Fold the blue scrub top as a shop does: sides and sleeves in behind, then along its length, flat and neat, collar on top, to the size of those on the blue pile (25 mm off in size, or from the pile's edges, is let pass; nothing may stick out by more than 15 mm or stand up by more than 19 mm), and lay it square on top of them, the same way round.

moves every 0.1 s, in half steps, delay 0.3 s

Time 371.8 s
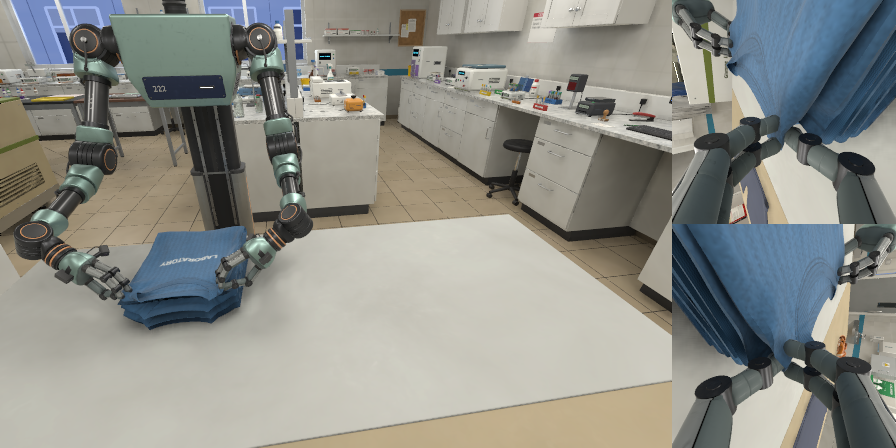C529 R369629404583551479550414488000t500493643i512508645m488506645e317572491 L430629412426551457544586526002t500509644i512490646m488491645e456572510

R500498502500500500500
hold
hold
hold
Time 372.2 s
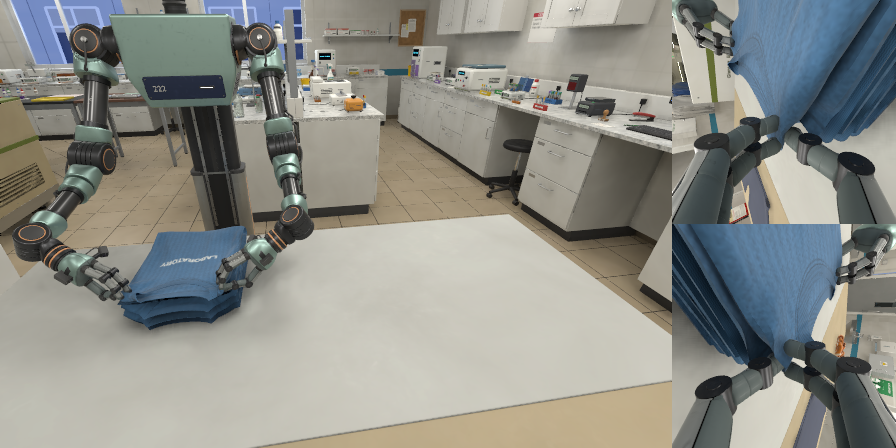C529 R369629403584550479549413488000t500494643i512508645m488506645e317572490 L430629411425550456543587525002t500509644i512489646m488491645e456571509

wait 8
L499498504
R499500504 L499500504
R499502506 L499502506
R498502508 L501502506
R499500506
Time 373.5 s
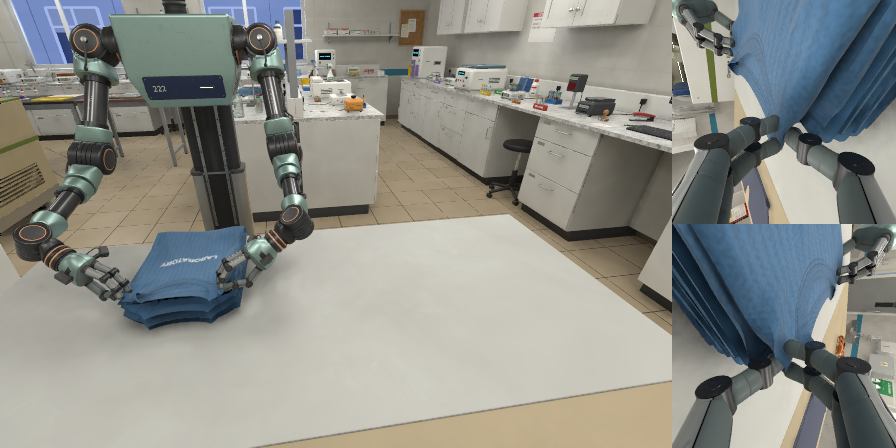C529 R369629403584550479549414488000t500494643i512508645m488506645e317572490 L430629411425550456543587525002t500509644i512489646m488491645e456571509

R499500504 L501500504
Rt500507496i500494497m500495498 L499498504t500491496i500509497m500507498
Rt500498500i500501500m500502500 Lt500501499i500501499m500499500
R502494502t500490502i500508501m500509502 L498494502t500508501i500495500m500494501
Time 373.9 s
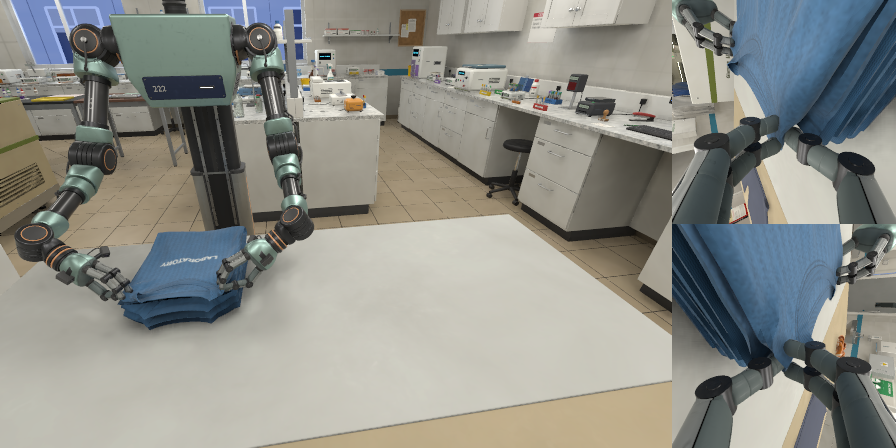C529 R369630404584550479549414488000t500494643i512508645m488506645e317572491 L430630412425550456543587525002t500509644i512489646m488491645e456572510

R502492502i500507501 L498492502i500495500
R502492502t500488502i500510501m500511501 L498492502t500511501i500491500m500491501
R504492503t500495501i500505501m500505501 L496492501t500506501i500495501m500495501
R504492503t500493500i500507500m500507500 L496492499t500506500i500494500m500494500
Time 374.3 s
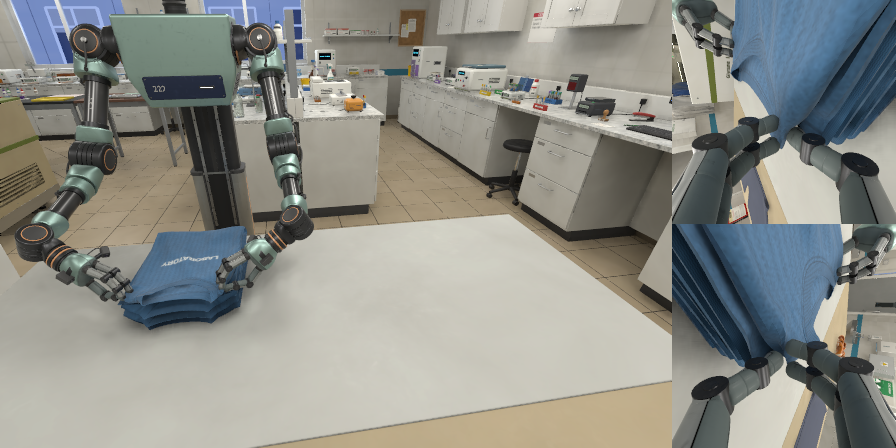C529 R369630404584550479549414488005t500488644i512511646m488511646e317572491 L430630412425550456543587525009t500513644i512487646m488488646e456572510

Rt500496500i500504500m500504500 Lt500504500i500496500m500495500
R500494502t500489500i500511500m500511500 L500494500t500511500i500488500m500488500
R496494501t500487500i500513500m500513500 L504494503500500498500t500512500i500488500m500487500
R492494500t500487500 L507492504i500490500
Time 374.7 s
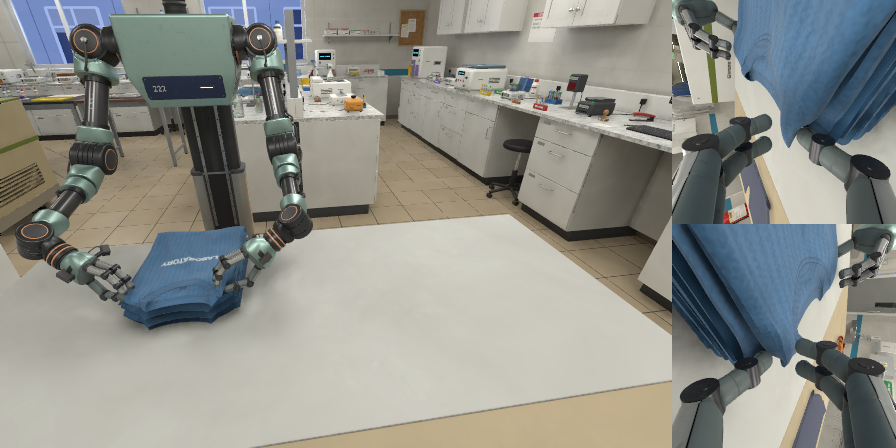C529 R370629404584550479549414488023t500479646i512519647m488519647e317572491 L429629412425550456543587525024t500521645i512480647m488481647e456572510

R490494500500500502500t500488500 L511494506t500508500
R488494500t500488500 L511494504502500498500t500507501
R486496499501500504500t500489500 L512494502t500506501
R485496501 L512494502500500498500t500506501
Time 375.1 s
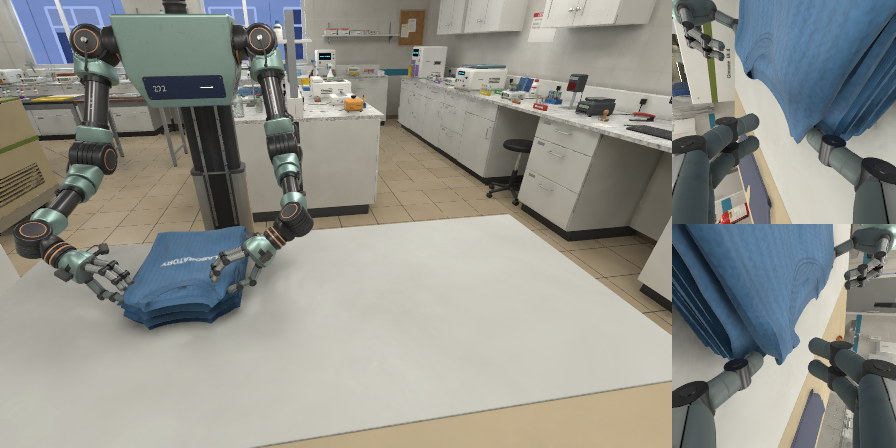C529 R369628404584550479549413488043t500471645i512532647m488531647e317572492 L430627412426551456544586526045t500531645i512468647m488468647e456572511

R485494501t500492501 L512492502500500498500
R487494502500500502500t500495501 L511492504
R488492500t500501501 L509492504500500498500
R492492500t500505500 L507492504t500498500
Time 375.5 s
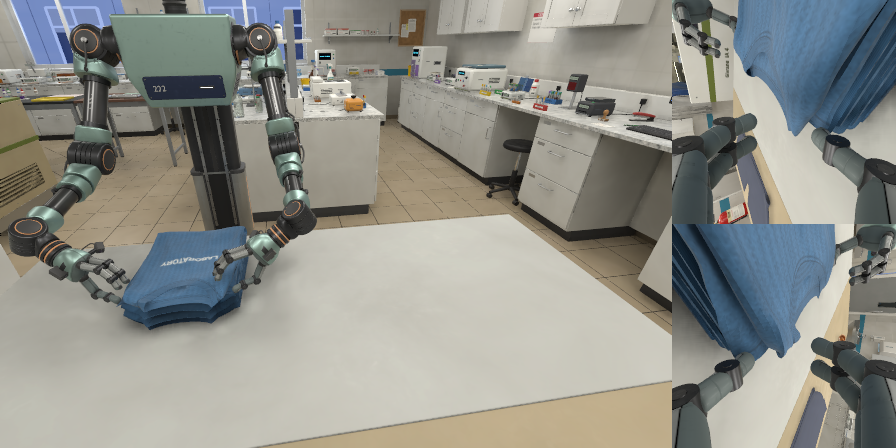C529 R367627404583552480551415487053t500462645i512533647m488533647e315572492 L432626412426552457545585526051t500535646i512467647m488467647e458572511

R494492501t500501500i500505500m500505500 L505494503500500498500t500502500i500495500m500495500
R498494502502502502500 L502494502502500498500
R500492502505504503500 L500492502504498499500
R500488502507506504500 L500488502506494499500t500501500
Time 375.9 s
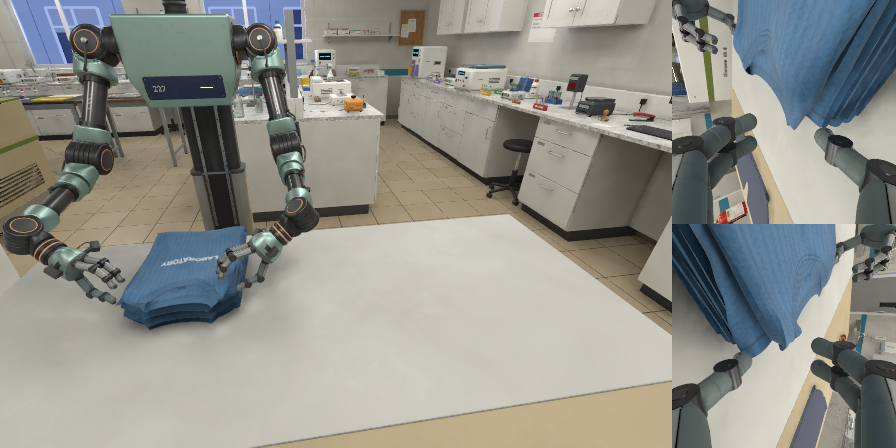C529 R365626403582553479551415488054t500462646i512533647m488533647e314572492 L434625412427553457546585527053t500537646i512467647m488467647e459572512

R500488502509508504500 L501488504511492498500
R499484504511510506500 L501484504515490499500
R499482504515512507500 L499480504517488497500
R499480506519514508500 L499480504519484496500
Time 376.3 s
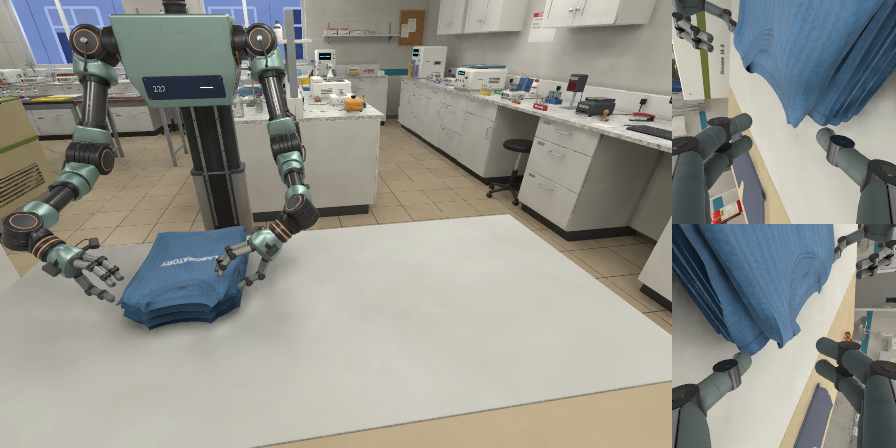C529 R364624403581555479553417483059t500461645i512538646m488537647e314572493 L435624412429555457546583531060t500539646i512463647m488462647e459572513

R499478506520516510500 L499478506521482496500
R498478508520518510500 L498478508523482496500
R500478508520518510500 L498478510523482496500
R500480512522518511500 L498480512523482496500
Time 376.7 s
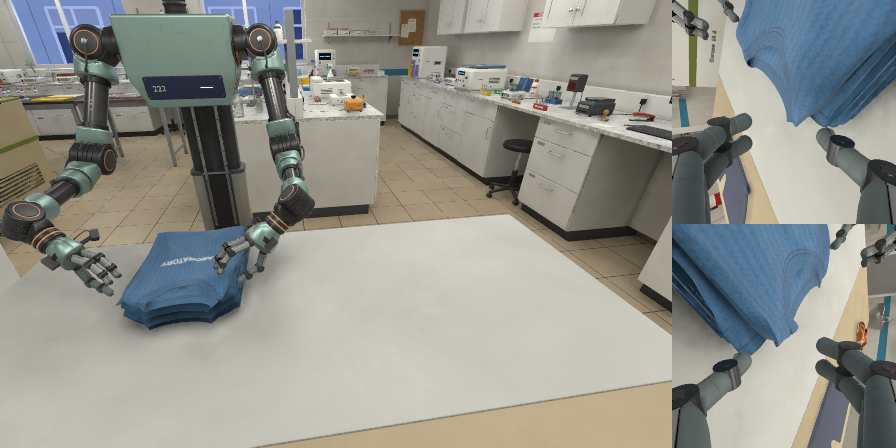C529 R364621404576562479555422469060t500461645i512538646m488538647e314573495 L435621413434562458544577546060t500539646i512463647m488462647e458573514

R502482513522518511500 L498482512523482496500
R502484513520518510500 L495484513523484496500
R504484513520518510500 L493484513524484495500
R503484517522518511500 L493484515524482495500
